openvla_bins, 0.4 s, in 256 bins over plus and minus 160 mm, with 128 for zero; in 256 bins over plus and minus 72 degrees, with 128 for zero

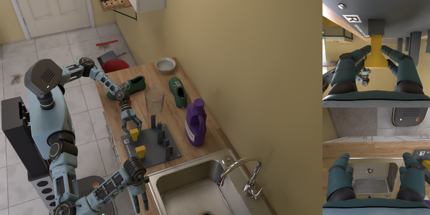R -100 374 1287, -1 67 74, -35 -70 62, 112, tips 19 -66 131, 19 66 131, -19 66 131, -19 -66 131. L -151 139 1667, 32 91 -27, 94 -25 25, 15, tips 19 16 130, 19 -16 131, -19 -30 131, -19 29 131. Base. Camera 2325, 1 -67 -74

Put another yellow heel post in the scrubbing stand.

128 128 128 128 128 128 255 128 128 128 128 128 128 128 128 128 128 128 128 128 129 129 128 128 128 1 128 128 128 128 128 128 128 128 128 128 128 128 128 128 128
